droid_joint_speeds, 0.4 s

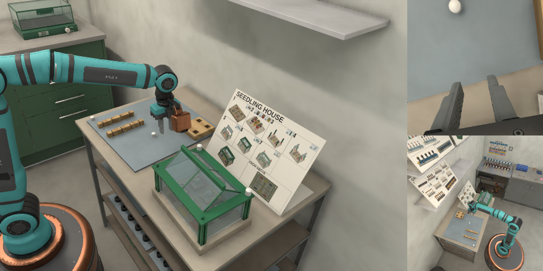R joints 24 2 103 -1 75 77, 619 -247 110, 0 -1 -100, 98 -19 0, 32. Base. Camera -60 -1062 865, 60 54 -60, 69 -72 4

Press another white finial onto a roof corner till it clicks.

[-0.28, -0.02, 0.19, 0.00, -0.17, 0.29, 0.71, 0.000, 0.000, 0.000]
